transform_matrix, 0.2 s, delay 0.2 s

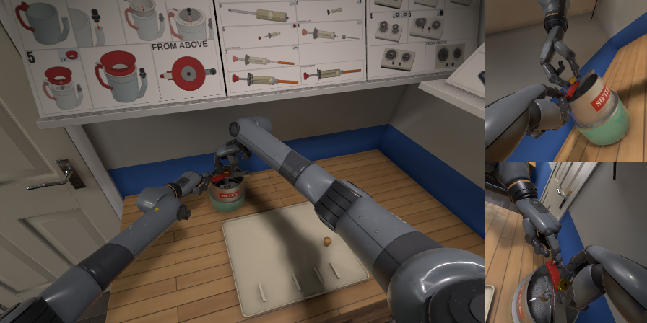R 740 -174 171, 0 0 -100, 63 77 0, 19, tips 17 29 124, 25 65 125, 6 64 125, -13 40 67. L 722 -72 120, 32 -34 -89, -61 64 -47, 0, tips 35 -77 94, 30 -110 121, 6 -40 65, -13 -37 60. Base. Camera 146 -28 743, 71 -25 -66, -33 -94 0
right matrix: -0.774 0.633 -0.001 0.740 0.633 0.774 0.001 -0.174 0.002 0.000 -1.000 0.171; gripper: 0.019; thumb: 0.017 0.029 0.124; index: 0.025 0.065 0.125; middle: 0.006 0.064 0.125; ring: -0.013 0.040 0.067
left matrix: -0.721 -0.614 0.321 0.722 -0.693 0.638 -0.337 -0.072 0.002 -0.466 -0.885 0.120; gripper: 0.000; thumb: 0.035 -0.077 0.094; index: 0.030 -0.110 0.121; middle: 0.006 -0.040 0.065; ring: -0.013 -0.037 0.060
base: 0.000 0.000 0.000

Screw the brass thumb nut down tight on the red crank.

right matrix: -0.802 0.597 0.000 0.742 0.597 0.802 0.014 -0.174 0.008 0.011 -1.000 0.173; gripper: 0.002; thumb: 0.018 0.044 0.119; index: 0.024 0.057 0.122; middle: 0.006 0.057 0.121; ring: -0.013 0.041 0.062
left matrix: -0.721 -0.623 0.303 0.722 -0.693 0.649 -0.314 -0.070 -0.001 -0.436 -0.900 0.110; index: 0.029 -0.097 0.124
